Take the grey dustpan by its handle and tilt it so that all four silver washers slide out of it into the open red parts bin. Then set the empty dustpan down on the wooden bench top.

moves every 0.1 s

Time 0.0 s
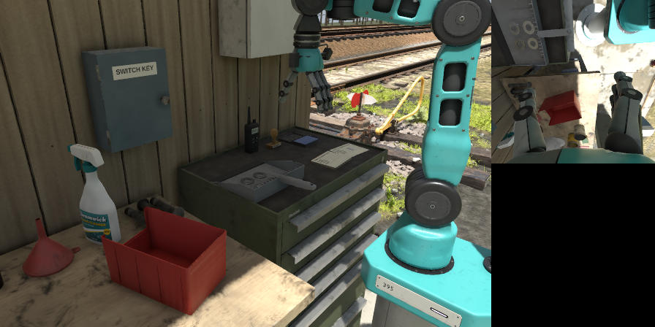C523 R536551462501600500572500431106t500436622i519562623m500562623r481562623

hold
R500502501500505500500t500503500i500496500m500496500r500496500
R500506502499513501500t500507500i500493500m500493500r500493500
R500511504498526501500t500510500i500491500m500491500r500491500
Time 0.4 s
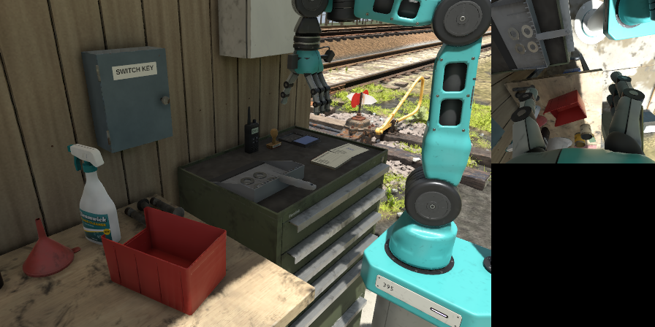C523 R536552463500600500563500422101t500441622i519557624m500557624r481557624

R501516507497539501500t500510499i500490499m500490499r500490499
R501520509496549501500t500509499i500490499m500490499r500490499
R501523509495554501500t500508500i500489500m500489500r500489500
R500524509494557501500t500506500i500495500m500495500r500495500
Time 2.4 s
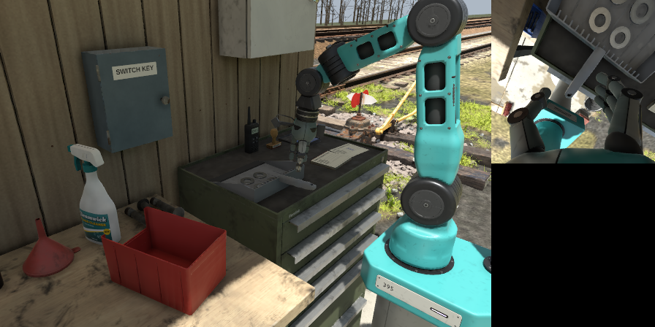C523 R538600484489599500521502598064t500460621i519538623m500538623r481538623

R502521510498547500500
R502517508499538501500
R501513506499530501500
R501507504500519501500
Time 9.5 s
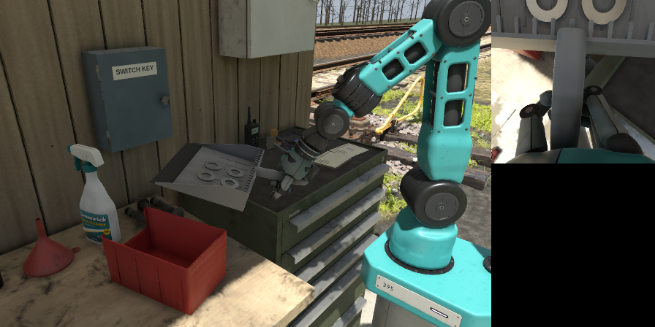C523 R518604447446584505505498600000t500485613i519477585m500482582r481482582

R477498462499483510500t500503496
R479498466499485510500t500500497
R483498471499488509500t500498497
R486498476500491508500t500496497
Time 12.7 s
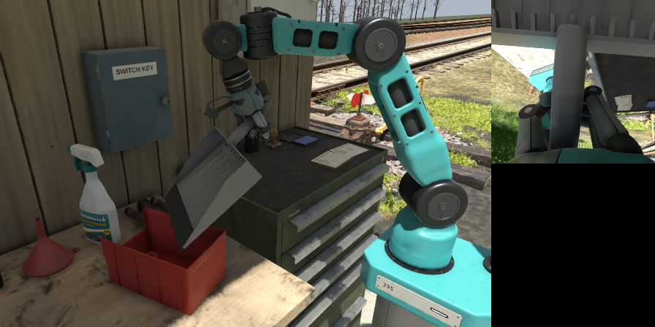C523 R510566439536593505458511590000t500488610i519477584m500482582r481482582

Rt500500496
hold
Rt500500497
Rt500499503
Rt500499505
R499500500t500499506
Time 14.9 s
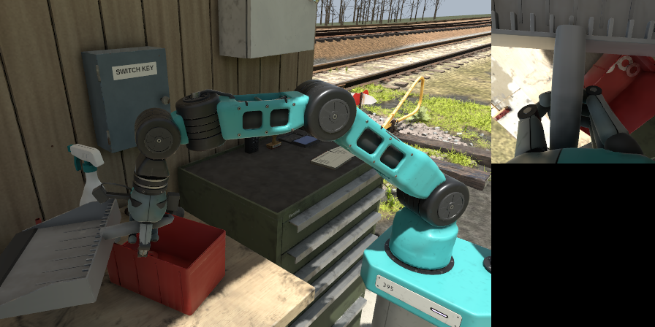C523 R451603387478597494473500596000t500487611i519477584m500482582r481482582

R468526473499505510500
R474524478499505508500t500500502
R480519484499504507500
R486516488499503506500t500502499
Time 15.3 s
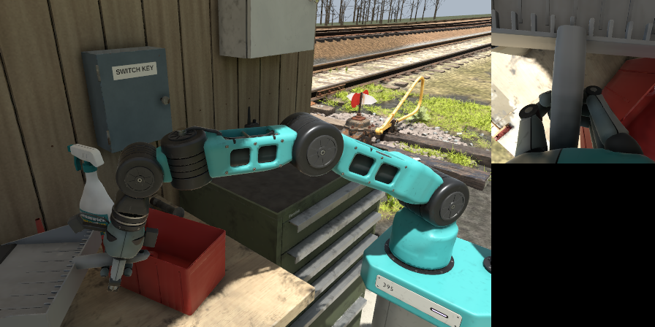C523 R441612379470595495479499598000t500486614i519477584m500482582r481482582

R492507494t500502497
R496503497t500502496
Rt500501496
Rt500499497
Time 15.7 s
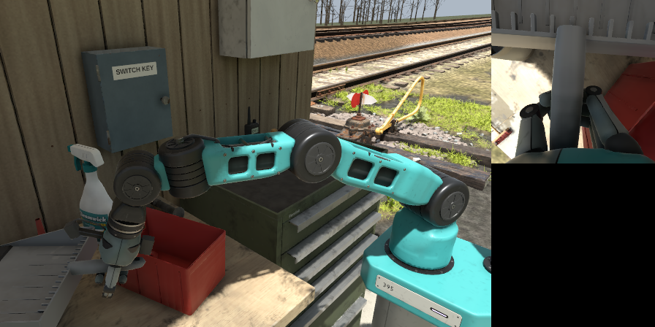C523 R439615378467594495480499598000t500488609i519477584m500482582r481482582

R500498500t500498497
Rt500497497
R499500503t500498497
R497503508t500500502
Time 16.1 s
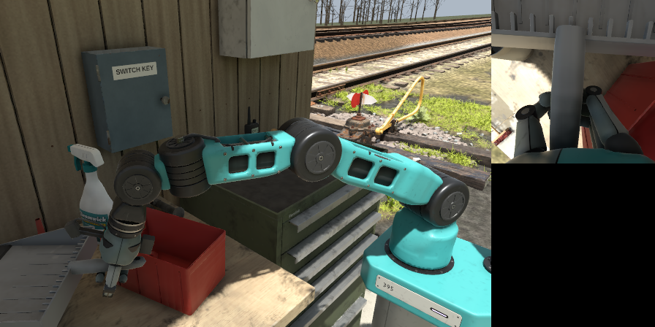C523 R439615379467594494480499598000t500486606i519477584m500482582r481482582

R495507513t500501505
R494512515500501501500
R495519513500501500500t500500505
R497526508
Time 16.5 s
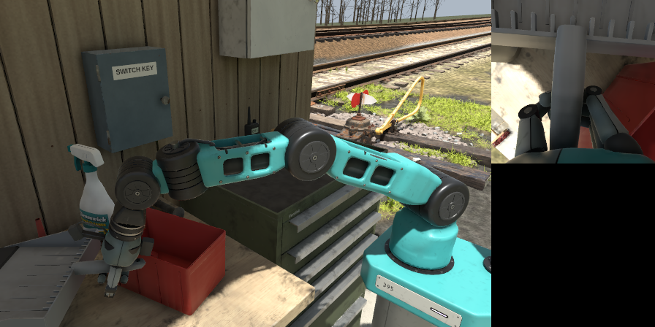C523 R437621384468595495481499598000t500486612i519477584m500482582r481482582

R498530504500500499500t500500503
R499531501501500498500t500501501
R499530500501500497500t500502499
R500525500501500497500t500502497
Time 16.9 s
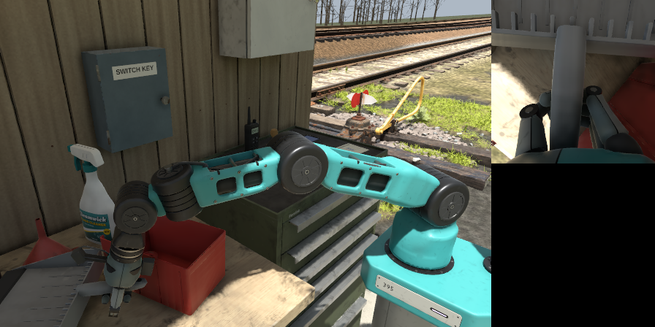C523 R437634385472596496481499598000t500487613i519477584m500482582r481482582

R499519500501500498500t500501496
R499513499500500499500t500500496
R499508499500500499500t500498497
R499502500t500496497
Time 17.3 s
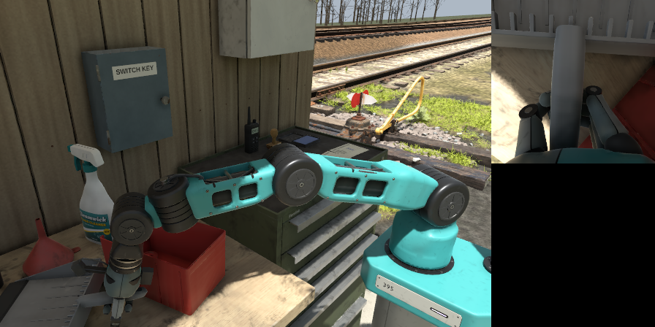C523 R437639385476597497481499598000t500487609i519477584m500482582r481482582

R500501500t500496497
Rt500499499
Rt500501503
Rt500484508i500500507m500503509r500503509
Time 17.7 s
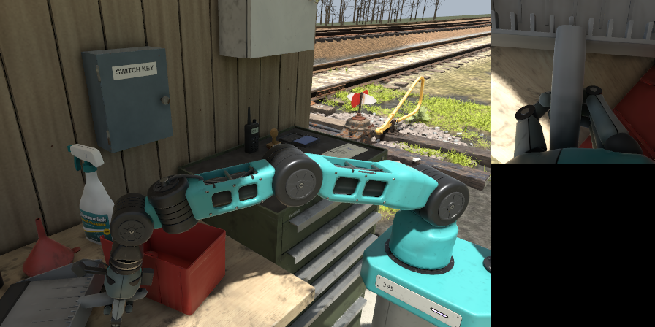C523 R437639385476597497481499598000t500485609i519477584m500482582r481482582

Rt500484508i500506512m500506512r500506512
Rt500485506i500508513m500508512r500508512
Rt500491504i500510513m500509512r500509512
R500500500500500499500i500511512m500510511r500510511
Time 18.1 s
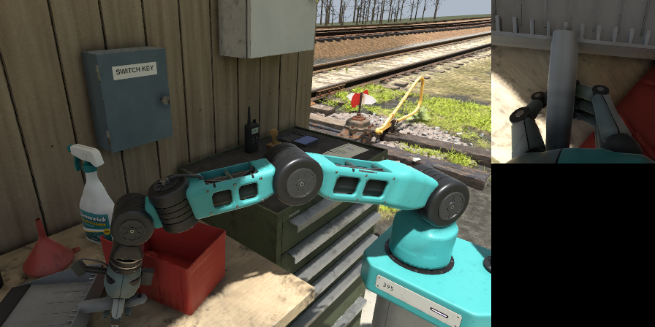C523 R437639385475597497481499598006t500469617i519486601m500490597r481490598

R500501500500500499500t500497502i500512512m500511511r500511511
Rt500497501i500513510m500512510r500512510
R500499500t500498501i500514509m500513509r500513509
Rt500498501i500515508m500514508r500514508
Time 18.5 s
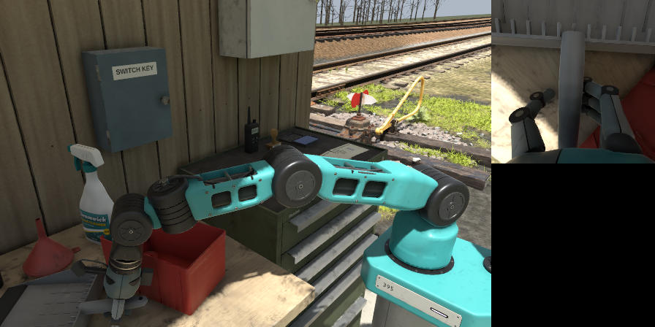C523 R437639385476597497481499598024t500466619i519501614m500504610r481504610

Ri500516507m500515507r500515507
Rt500497501i500517506m500516506r500516506
Rt500496502i500518505m500516505r500517505
Rt500495502i500518504m500515504r500515504
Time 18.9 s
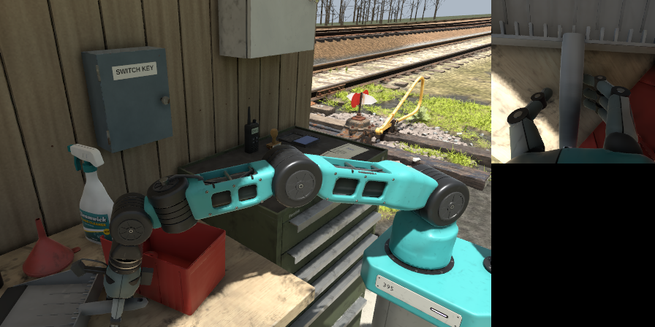C523 R437639385476597497481499598046t500462621i519522622m500523617r481523618

Rt500496501i500519502m500511503r500512503
R500498500i500516501m500509503r500509503
R500495500m500507503r500507503
R500489500t500499500m500506502r500506502
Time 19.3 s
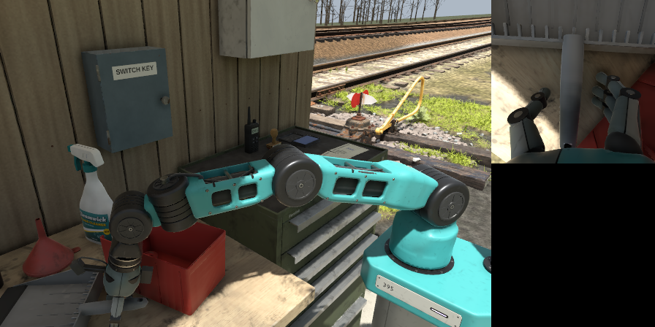C523 R437638385476597497481499598060t500459622i519539624m500534621r481535621

R501481500m500506502r500506502
R503470500m500505501
R506460499m500504501r500503501
R509451497
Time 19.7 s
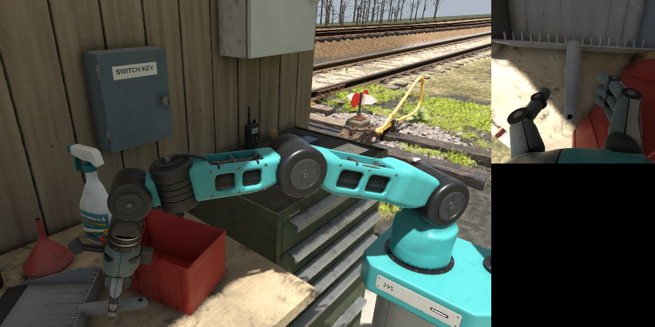C523 R438624385476597497481499598066t500459622i519540624m500540623r481540623

R513448498
R517448502
R520451509
R521457520
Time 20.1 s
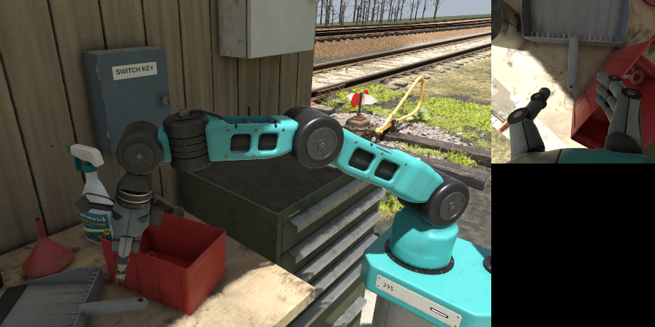C523 R446603387476597497481499598067t500459622i519540624m500540623r481540623

R523464530
R526471535
R527479532
R522487527
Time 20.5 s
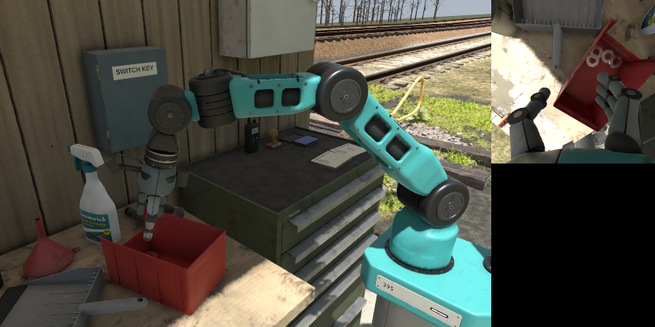C523 R456593400476597497481499598067t500459622i519540624m500540623r481540623

R515493518
R507497509
R502499502
hold
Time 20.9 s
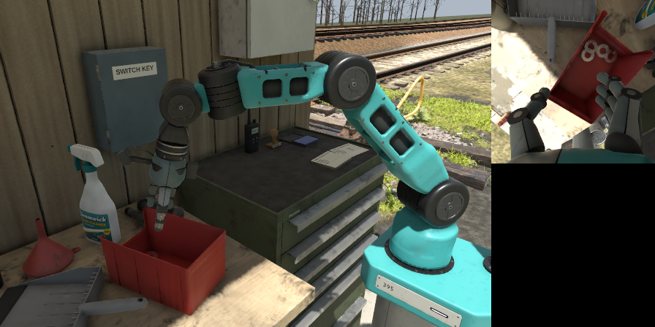C523 R459591403476597497481499598067t500459622i519540624m500540623r481540623

hold
hold
hold
hold
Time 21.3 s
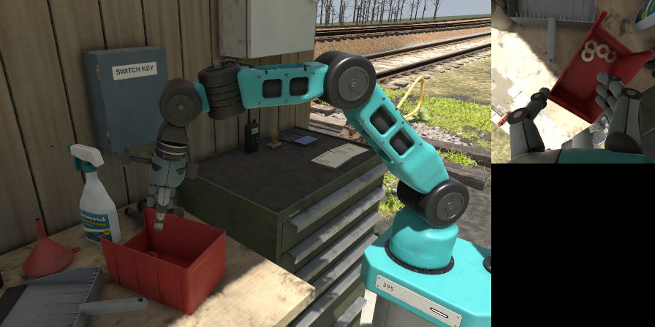C523 R459591403476597497481499598067t500459622i519540624m500540623r481540623

hold
hold
hold
hold
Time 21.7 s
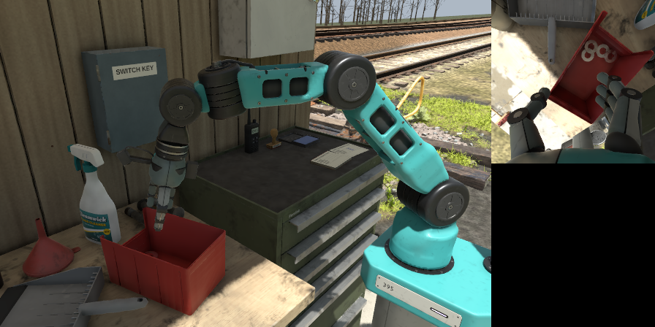C523 R459591403476597497481499598067t500459622i519540624m500540623r481540623

done
